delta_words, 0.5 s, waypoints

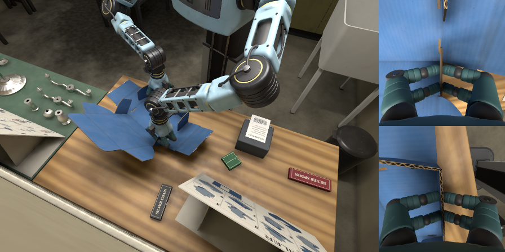R -130 740 643, -1 100 0, 70 0 72, 0, tips 19 -8 106, 19 5 104, -19 7 103, -19 -7 103. L -106 727 405, -5 100 -6, 74 0 -67, 0, tips 19 6 108, 19 -8 108, -19 -8 108, -19 6 109. Base. Camera 776, 0 84 54, 100 0 0

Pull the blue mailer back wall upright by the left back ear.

R left 1 down 3 away 1 tipaway 0t500503500i500493495m500490489r500510491 L right 22 down 27 away 27 tipnear 2 tipleft 3t500497499i500504497m500504497r500496497 B500500500
